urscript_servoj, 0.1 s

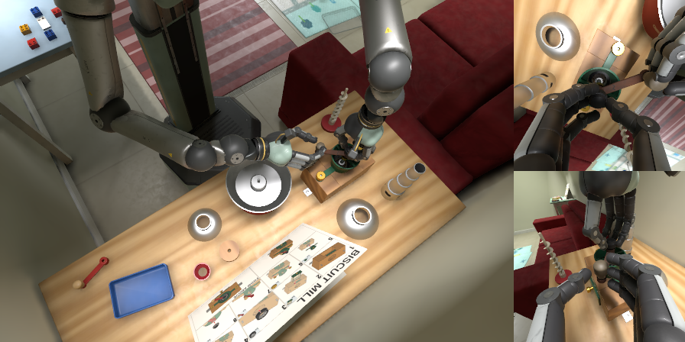R joints 10 24 -17 100 -48 -9 118, 579 -27 192, 50 81 -31, 85 -52 1, 23, tips 0 -21 145, 23 19 147, 0 19 147, -23 19 147. L joints 92 1 -111 49 -75 15 154, 650 45 192, 0 0 -100, -97 -25 0, 20, tips 0 17 144, 23 -10 144, 0 -21 147, -23 -5 142. Torso joints 803. Base. Camera 741 -427 977, -26 28 -92, 70 72 2
servoj([0.1818, 0.4155, -0.3010, 1.7496, -0.8350, -0.1583, 2.0540]) # right
rq_move(209) # right
set_thumb([0.000, -0.021, 0.145]) # right
set_index([0.023, 0.019, 0.147]) # right
set_middle([0.000, 0.019, 0.147]) # right
set_ring([-0.023, 0.019, 0.147]) # right
servoj([1.6128, 0.0091, -1.9361, 0.8543, -1.3141, 0.2695, 2.6958]) # left
rq_move(215) # left
set_thumb([0.000, 0.017, 0.144]) # left
set_index([0.023, -0.010, 0.144]) # left
set_middle([0.000, -0.021, 0.147]) # left
set_ring([-0.023, -0.005, 0.142]) # left
set_torso([0.803])
set_base([0.000, 0.000, 0.0000])

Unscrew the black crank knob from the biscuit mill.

servoj([0.1821, 0.4152, -0.3017, 1.7479, -0.8349, -0.1575, 2.0533]) # right
rq_move(210) # right
servoj([1.6136, 0.0069, -1.9390, 0.8478, -1.3117, 0.2725, 2.6881]) # left
rq_move(246) # left
set_thumb([0.000, 0.004, 0.139]) # left
set_index([0.023, -0.007, 0.143]) # left
set_middle([0.000, -0.005, 0.142]) # left
set_base([0.000, 0.000, 0.0004])
